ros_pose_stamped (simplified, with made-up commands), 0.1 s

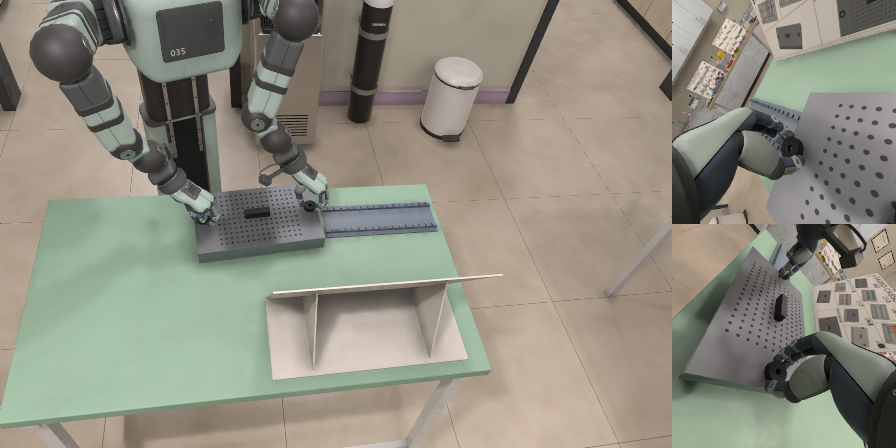R 385 -98 58, -1 0 -100, 67 74 0, 22, tips 11 21 104, 20 56 105, 5 56 105, -8 34 49. L 451 152 58, 0 -1 -100, -67 -74 0, 23, tips 13 -20 104, 20 -56 105, 5 -56 105, -8 -34 49. Base. Camera 1203 -308 1048, -52 38 -77, 48 87 11
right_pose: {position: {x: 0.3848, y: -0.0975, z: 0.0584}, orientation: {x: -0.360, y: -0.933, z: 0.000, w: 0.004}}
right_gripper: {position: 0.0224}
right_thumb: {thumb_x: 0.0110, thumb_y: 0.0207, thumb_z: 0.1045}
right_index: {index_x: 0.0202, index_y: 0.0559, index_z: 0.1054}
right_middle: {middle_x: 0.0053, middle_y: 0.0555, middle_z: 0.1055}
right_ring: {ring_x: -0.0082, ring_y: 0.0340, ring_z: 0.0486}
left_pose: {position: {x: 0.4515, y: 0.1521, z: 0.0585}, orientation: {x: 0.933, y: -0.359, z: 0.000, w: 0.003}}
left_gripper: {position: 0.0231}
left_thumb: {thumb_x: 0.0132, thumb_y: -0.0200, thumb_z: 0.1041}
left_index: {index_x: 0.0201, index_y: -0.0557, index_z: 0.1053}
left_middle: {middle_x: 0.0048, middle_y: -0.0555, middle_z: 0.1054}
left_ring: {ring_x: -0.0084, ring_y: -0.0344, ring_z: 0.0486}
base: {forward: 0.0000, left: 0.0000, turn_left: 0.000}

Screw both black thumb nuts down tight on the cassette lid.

right_pose: {position: {x: 0.3840, y: -0.0968, z: 0.0578}, orientation: {x: -0.506, y: -0.863, z: 0.002, w: 0.001}}
right_gripper: {position: 0.0076}
right_thumb: {thumb_x: 0.0144, thumb_y: 0.0385, thumb_z: 0.0993}
right_index: {index_x: 0.0188, index_y: 0.0469, index_z: 0.1030}
right_middle: {middle_x: 0.0049, middle_y: 0.0468, middle_z: 0.1022}
right_ring: {ring_x: -0.0081, ring_y: 0.0349, ring_z: 0.0481}
left_pose: {position: {x: 0.4517, y: 0.1527, z: 0.0587}, orientation: {x: 0.863, y: -0.505, z: 0.003, w: 0.005}}
left_gripper: {position: 0.0079}
left_thumb: {thumb_x: 0.0142, thumb_y: -0.0377, thumb_z: 0.0991}
left_index: {index_x: 0.0192, index_y: -0.0475, index_z: 0.1030}
left_middle: {middle_x: 0.0050, middle_y: -0.0454, middle_z: 0.1013}
left_ring: {ring_x: -0.0084, ring_y: -0.0353, ring_z: 0.0476}
base: {forward: -0.0001, left: -0.0001, turn_left: -0.001}
